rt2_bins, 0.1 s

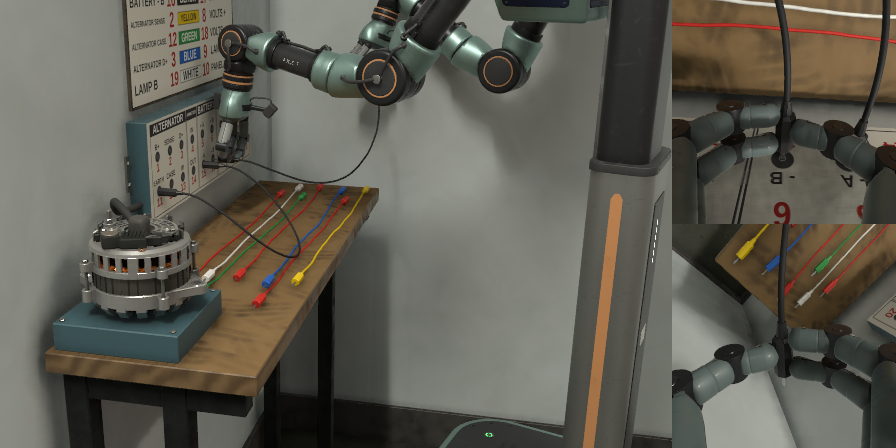R 527 -169 245, 22 27 -94, 35 88 33, 6, tips 0 -13 129, 12 11 130, -12 11 131. L 609 236 133, 14 4 -99, -30 95 0, 7, tips 0 13 129, 12 -11 130, -12 -11 131. Base. Camera -349 1522 501, 46 -84 -30, -87 -49 1

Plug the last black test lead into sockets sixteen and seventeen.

0 128 128 128 128 128 128 255 128 128 128 128 128 128 128 128 128 130 128 128 128 128 128 255 128 128 128 128 128 128 128 128 128 128 128 128
